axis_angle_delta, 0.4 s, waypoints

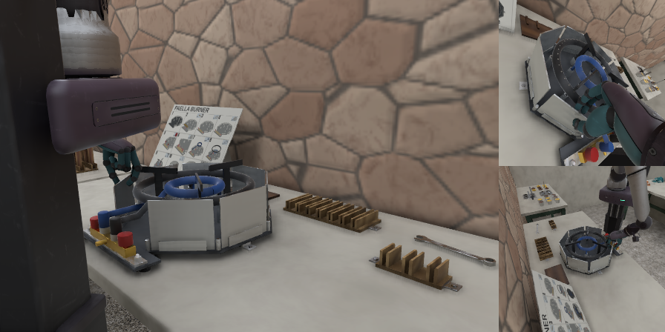R 419 138 943, -3 -7 -100, 22 -97 6, 16, tips 15 31 125, 24 62 125, 6 63 126, -10 40 63, -21 38 57. Base. Camera -470 -367 1189, 96 20 -22, 20 -98 -2

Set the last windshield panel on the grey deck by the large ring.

position: 0.0 0.0 1.8; rotation: -0.63 -0.30 -0.72 0.6; thumb: 0.0 0.0 0.0; index: 0.0 0.0 0.1; middle: 0.0 0.1 0.0; ring: 0.0 0.0 0.2; little: 0.0 0.0 0.2
base: 0.0 0.0 0.0
